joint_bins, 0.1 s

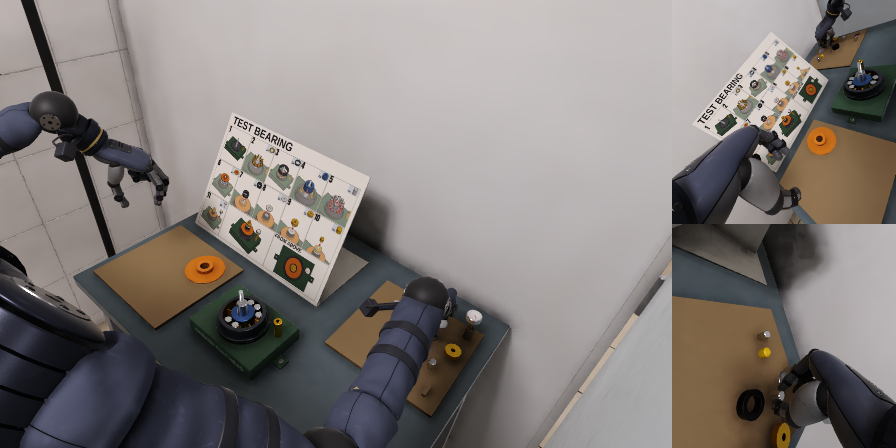R joints 28 36 -18 71 37 -51 -26, 641 -424 860, 13 -32 -94, 92 39 0, 3, tips 15 33 124, 16 58 125, 7 44 73, -10 40 65, -22 39 59. L joints 32 51 -32 120 59 -74 7, 484 195 1014, 0 0 -100, -77 63 0, 47, tips 15 -16 125, 24 -78 126, 7 -78 125, -10 -40 66, -21 -39 59. Torso joints 780. Base. Camera 20 -510 1568, 70 37 -62, 51 -86 6

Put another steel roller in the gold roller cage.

128 128 128 128 128 128 128 0 128 128 128 128 128 128 128 128 127 128 128 127 128 128 128 128 128 128 128 128 128 128 125 128 128 128 128 128 128 128 128 128 128 128 128 128 128 128 128 128 128 128
